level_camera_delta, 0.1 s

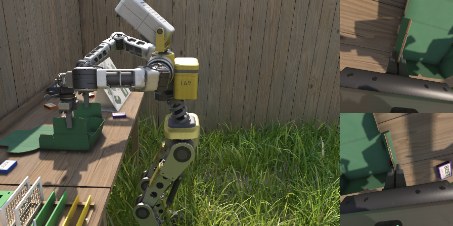R -430 564 1619, 0 100 0, 4 0 100, 2. L -441 564 1345, -1 100 0, 4 0 100, 2. Base. Camera 1483, 1 35 94, 100 -2 0

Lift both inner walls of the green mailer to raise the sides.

R500499488503500500499 L500498511497500499498 B500500500
